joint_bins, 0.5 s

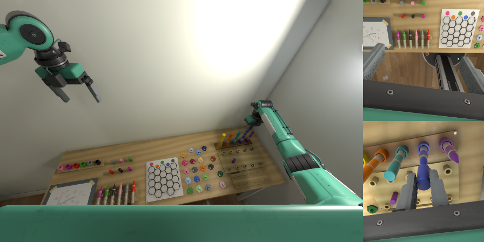R joints 39 32 -23 56 39 -89 -11, 675 -474 188, 0 0 -100, 17 -99 0, 19. L joints 119 67 -104 112 105 -97 45, 502 366 599, 0 0 -100, 0 -100 0, 110. Torso joints 923. Base. Head 0 49. Camera 134 0 902, 65 0 -76, 0 -100 0

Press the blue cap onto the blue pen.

128 122 126 109 125 144 122 21 128 128 128 128 128 128 128 255 128 128 128 128 128 128
